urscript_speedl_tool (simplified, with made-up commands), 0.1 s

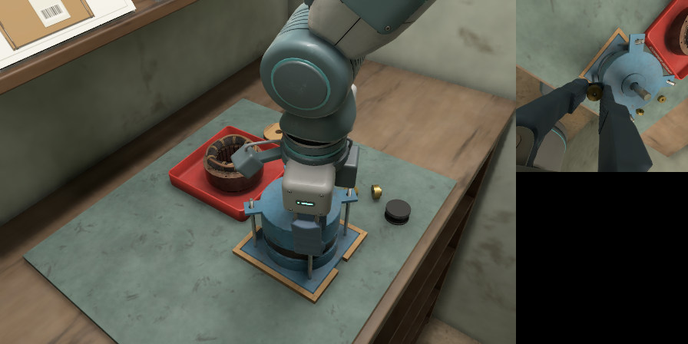R 44 422 370, 3 99 14, 23 -14 96, 23. Camera 545, -4 66 75, 100 6 0

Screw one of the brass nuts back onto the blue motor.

speedl(in_tool([0.000, 0.000, 0.000, 0.00, 0.00, 0.00]), a=5)
rq_move(146)
